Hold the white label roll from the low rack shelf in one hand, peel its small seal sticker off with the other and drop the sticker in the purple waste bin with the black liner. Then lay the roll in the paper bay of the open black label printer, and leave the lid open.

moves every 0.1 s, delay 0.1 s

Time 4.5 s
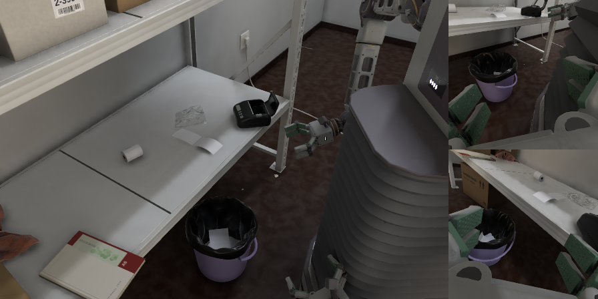C540 R555716514406531489489502599110e627606556 L555726387481532593589467530112e657662333

R451480492497509493500
R451480492497509494500
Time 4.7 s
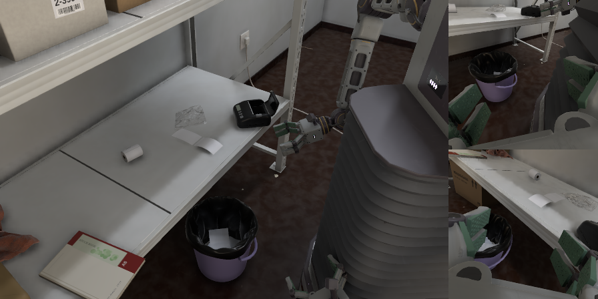C540 R544713513407535494495505600095e625604557 L555726387481532593589467530112e657662333

R451479492498509494500
R450480492498509494500
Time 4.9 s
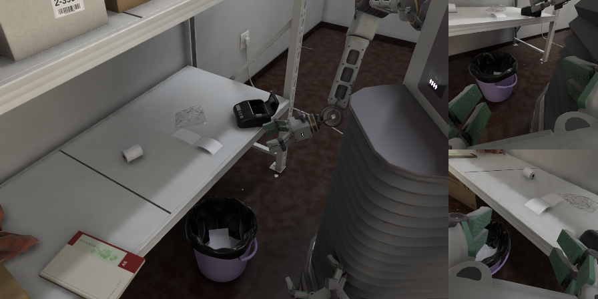C540 R531707511408540501504507600095e623604557 L555726387481532593589467530112e657662333

R450480492498509494500
R450480492498510494500 L497494502500501501500
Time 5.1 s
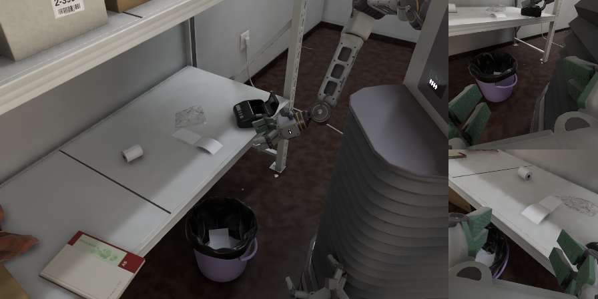C540 R523705509410543505509508599095e621605557 L555726387481532593589467530112e657662333

R451480492498510495500 L492485505499504502500
R451480492498510495500 L487475508498506503500
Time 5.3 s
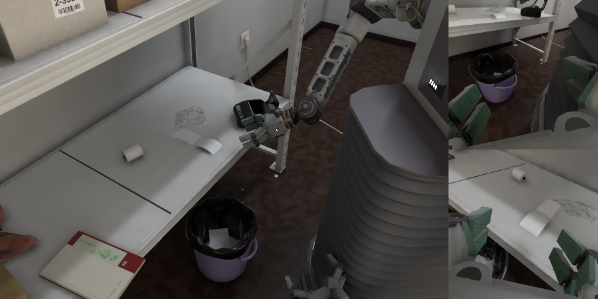C540 R512701508412547511517509598095e618609555 L554723388482533593590468528112e656662333

R451481493498510495500 L484470510498508503460
R450480493498510495500 L483467512498509504460
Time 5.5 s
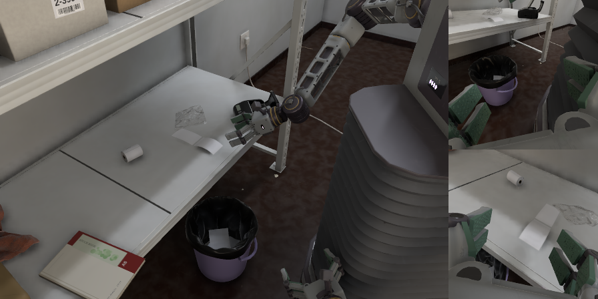C540 R502697506415550516524510597095e615614553 L551717390487534593593471524110e653663331

R451481492498510495500e471523484 L482466512498509504460
R451481492498510495500e468523481 L483467511499509504460
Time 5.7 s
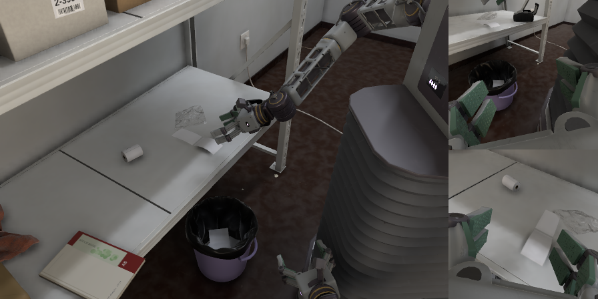C540 R491693505418553521531510594095e609619550 L547711393492535593595474518078e649664330

R451480492499510495500 L482466511499509504468
R451481493499510495500 L482466512499509504500
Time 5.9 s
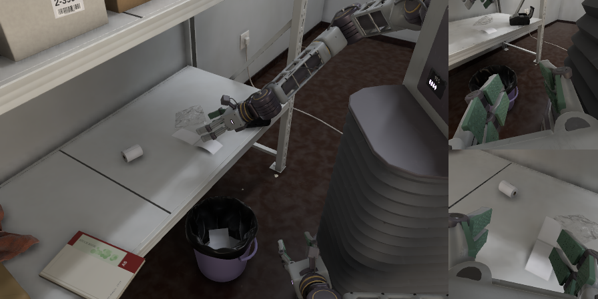C540 R480689504422557527538510592095e602624545 L543704395497536593596477512048e643665329

R450481492499510496500 L482466512499508503500
R450481492499511497500 L483467511499509503500
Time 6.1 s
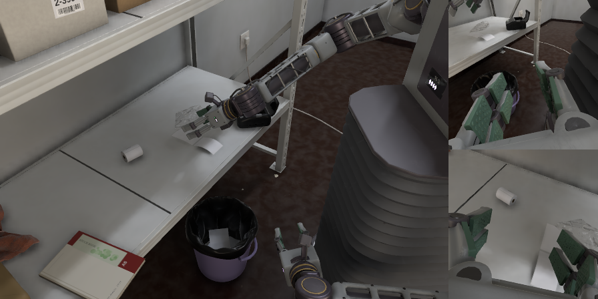C540 R470686502426559532545509589095e594628539 L539697398502537593597479507046e637665328

R450481493499511497500 L483466511499509504500
R450482494499511497500 L482466511500509504500
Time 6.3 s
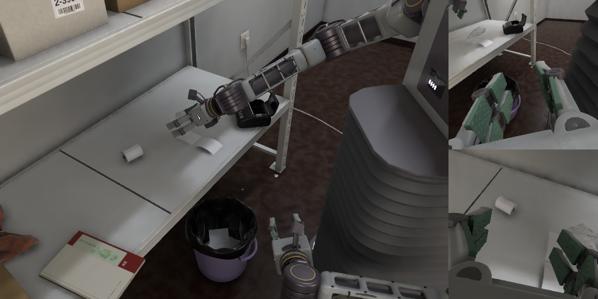C540 R459683501430562537552509585095e585631531 L535690400507538592598481500046e631666327

R450482494499511497500 L482466512500509504500
R453484494499510497500 L485470510500508503500
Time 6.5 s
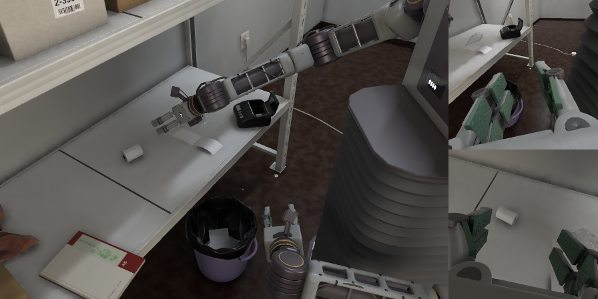C540 R448679499435564541559508580095e575632522 L531683403512538592599484494046e623666328

R457486496500509498500 L489477507500506503500
R462489497500508498500 L493483505500504502500
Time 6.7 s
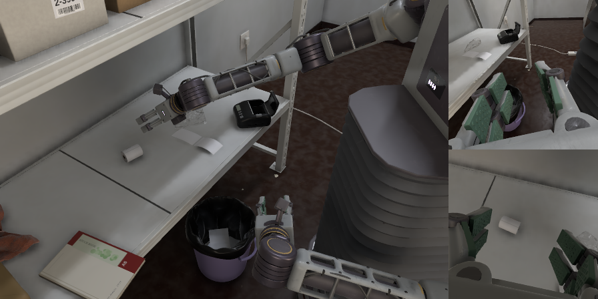C540 R438677498439566545564507576095e566630513 L529678405516539591598486489046e618665328

R467493498500507499500 L496489503
R473497500500506500500
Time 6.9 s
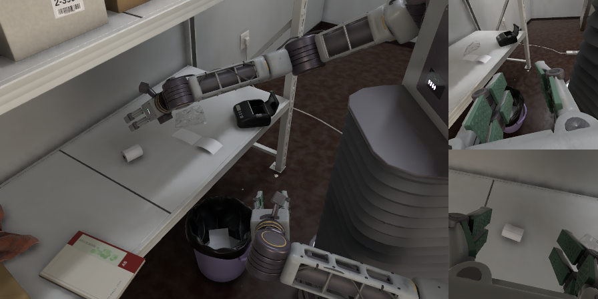C540 R431675498443567548568506573095e558627505 L527676406517539590598487487046e615665329

R485500502
R495499502 L501499500
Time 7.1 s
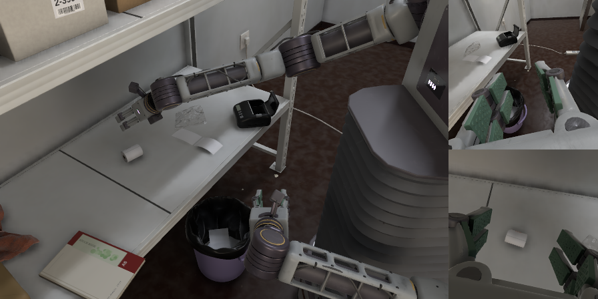C540 R427675498444567549570506571095e555625499 L527676405517539590598487488046e615665329

hold
hold
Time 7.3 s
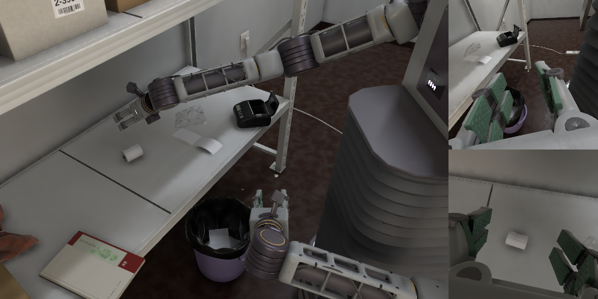C540 R427675498444567549570506571095e555625499 L527676406517539591598487488046e615665329

hold
hold
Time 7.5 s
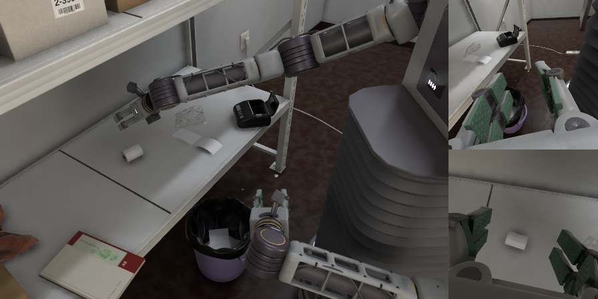C540 R427676498444566549570506571095e555625500 L527676406517539591598487488046e615665329

R501498500
R502497500 L501498499
hold
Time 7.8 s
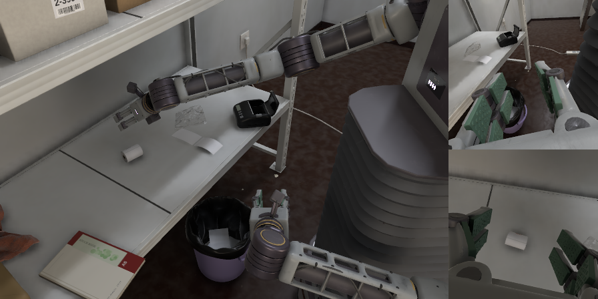C540 R427675498444566549570506571095e555625500 L527676406517539591598487488046e615665329

hold
hold
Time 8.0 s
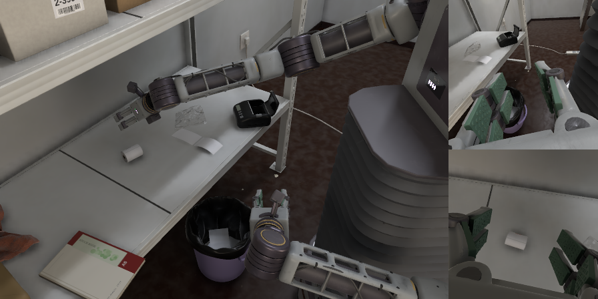C540 R427675498444566550570506571095e555625500 L527676405517539591598487488046e616665329

R501499499 L501500500
R501504499e497504495 L501504500e498506503
R501510500e497511496 L501511500e498513503
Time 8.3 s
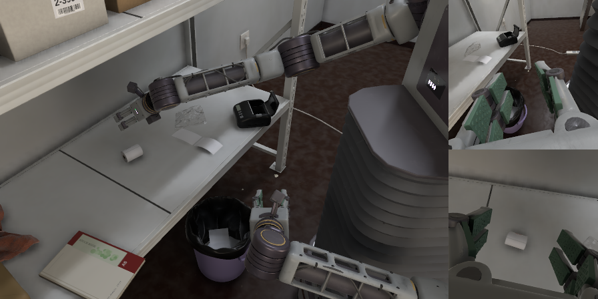C540 R427676498444566550570506571095e555626500 L527677406517539591598487488046e616665329

R502518500e497518496 L501518500e497519502
R501523500e498520495 L500523500e498521501
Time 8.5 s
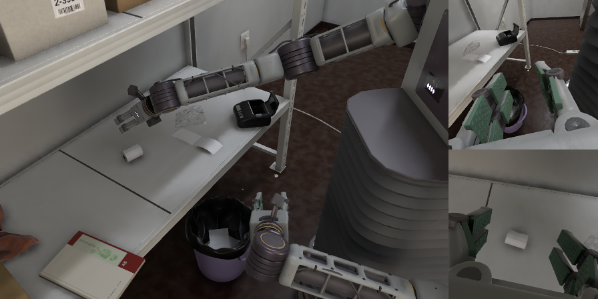C540 R427680498444567550570506571095e555630500 L528681406517539591598487488046e616669329

R501523499e497520494 L500524499e498521501
R501520499500500500500e497520495 L501521499e498521501
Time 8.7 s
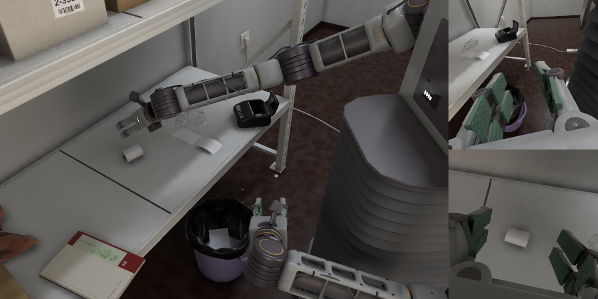C540 R427686498444567550570506571095e555634499 L527686405517539591598487488046e616674329

R501517499e498520496 L501519500e498521500
R501518500e498520497 L501519500e497521500
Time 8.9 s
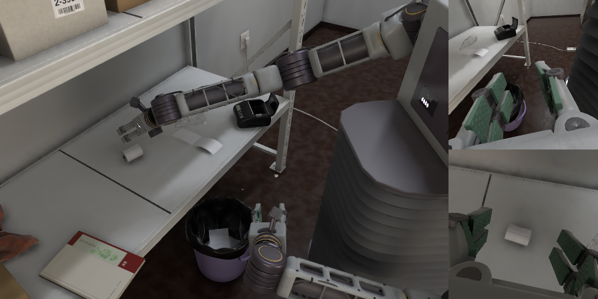C540 R427690498444567550570506571095e555639499 L527691405517539591598487488046e616678329

R501519500e498520497 L501519500e497521500
R501519500e498520497 L501519499e497521501
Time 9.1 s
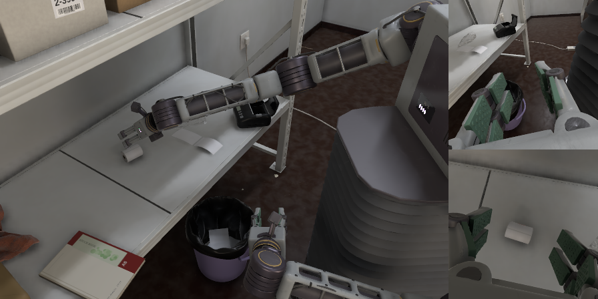C540 R427695498444567550570506571095e555643499 L527695405517539591598487488046e616683329

R501518500e498520497 L501518500e497521501
R501518500e498520497 L500519500e497521501
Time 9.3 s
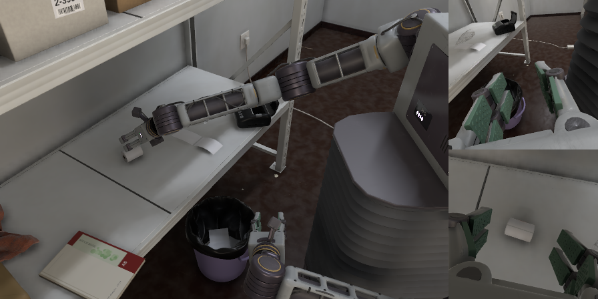C540 R427699498444567550570506571095e555647499 L528700405517539591598487488046e616687329

R501518500e498520497 L500519500e497521501
R501518500e498520497 L501519499e498521500
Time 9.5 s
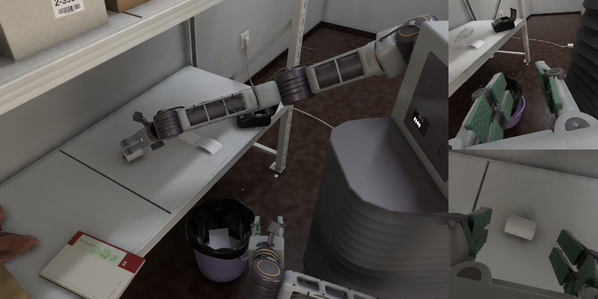C540 R427704498444567550570506571095e555652499 L527704406517539591598487488046e616692329

R501517500e498520497 L501518499e498521500
R501514499e498519498 L501515500e497521500
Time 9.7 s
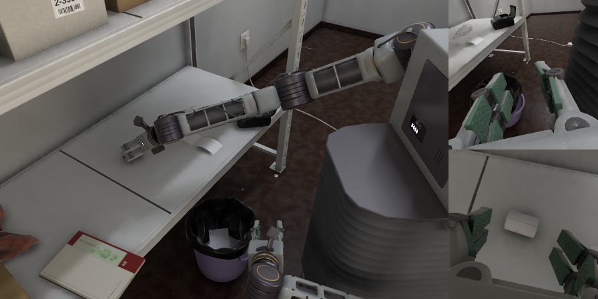C540 R427708498444567550570506571095e555656499 L528708405517539591598487488046e616696329

R501509499e498515498 L500509500e497517501
hold
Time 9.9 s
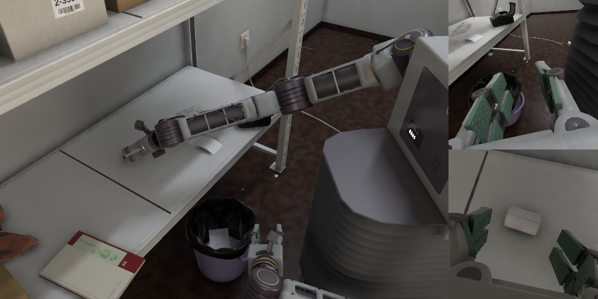C540 R427711498444567550570506571095e555660500 L527711406517539591598486488046e616700329

hold
L501499500
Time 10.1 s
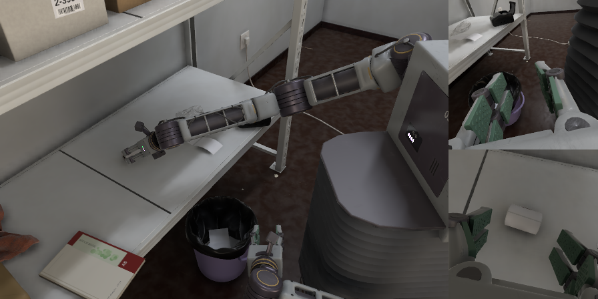C540 R427710498444567550570506571095e555660500 L527710405517539591598487488046e615700329

hold
hold
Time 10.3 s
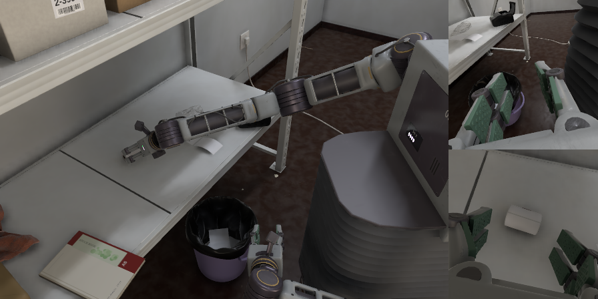C540 R427710498444567550570506571095e555660500 L527711405517539591598487488046e616700329

R495506504502502500494
R489513508504504500500
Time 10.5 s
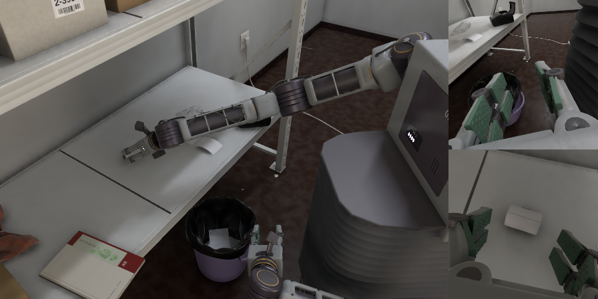C540 R426711499445566551571505570095e554660498 L527711406517539591598487488046e616700329

R487514510504503500500
R489512510
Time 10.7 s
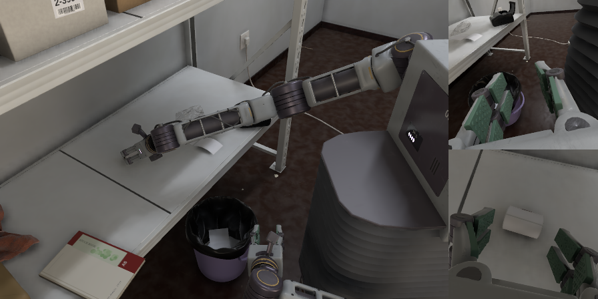C540 R423715501447565554573503568089e550657491 L527711405517539591598487488046e616700329

R491509510
R494506507
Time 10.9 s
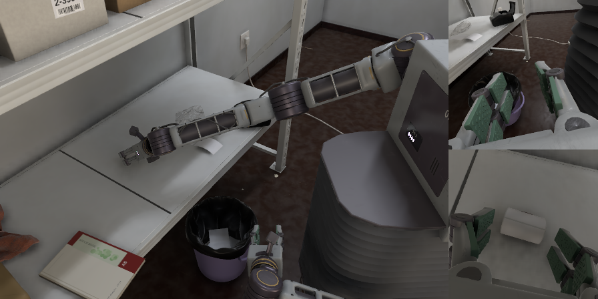C540 R421718503447565555573503568089e548655487 L527711406517539591598487488046e616700329

hold
hold
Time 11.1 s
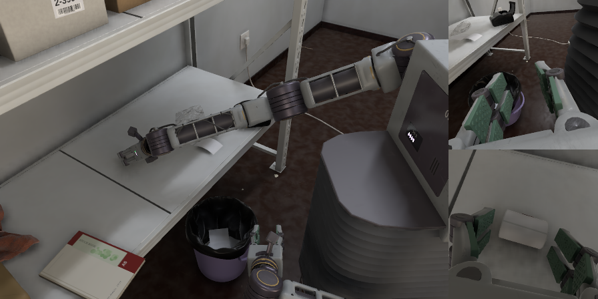C540 R420719504447565555573503568089e547654485 L527711405517539591598487488046e616700329

hold
R502498501500501500464
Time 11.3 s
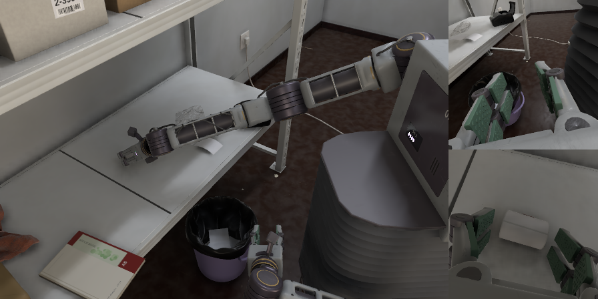C540 R420719504446564554573503568089e547654485 L527711405517539591598487488046e616700329

hold
hold
